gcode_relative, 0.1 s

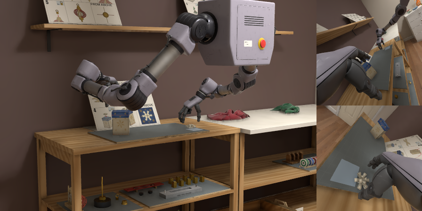R 597 -344 55, 12 -5 -99, 40 92 0, 83, tips 15 -1 124, 25 96 126, 5 99 125, -11 40 66, -27 38 59. L 491 268 231, 16 -39 -91, -34 84 -42, 96, tips 15 12 123, 26 -106 124, 5 -106 125, -16 -106 122, -40 -101 104. Base. Camera -1205 1490 443, 74 -66 -12, -66 -75 0

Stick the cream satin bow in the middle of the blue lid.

T1 G91 G1 X-0.2 Y0.0 Z-6.7 A0.0 B-0.1 C-0.2 S73.2
T1 M100 (thumb) 0.1 2.2 0.1
